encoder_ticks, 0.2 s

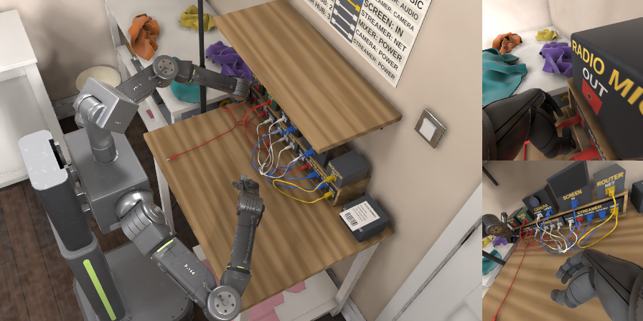R joints 36 67 -37 129 86 -52 81, 428 -125 128, -21 86 -47, 91 0 -41, 18, tips 12 24 105, 20 55 105, 5 54 106, -8 34 56, -18 33 50. L joints 98 24 -125 59 75 -66 149, 706 280 34, 48 -16 -86, 6 -98 21, 10, tips 15 -23 91, 15 -55 91, 5 -36 62, -8 -34 53, -18 -33 49. Torso joints 601. Base. Camera -57 -892 1395, 33 52 -78, 87 -49 4
2460,2815,1628,3516,3030,1462,2968,18,12,24,105,20,55,105,5,54,106,-8,34,56,-18,33,50,3160,2324,627,2717,2906,1292,3742,10,15,-23,91,15,-55,91,5,-36,62,-8,-34,53,-18,-33,49,601,0,0,2048

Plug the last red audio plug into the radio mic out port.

2460,2815,1628,3517,3030,1462,2969,18,12,24,105,20,55,105,5,54,106,-8,34,56,-17,33,50,3233,2397,621,2876,2886,1247,3797,11,15,-23,91,15,-55,91,5,-37,62,-8,-34,55,-18,-33,50,601,0,0,2048
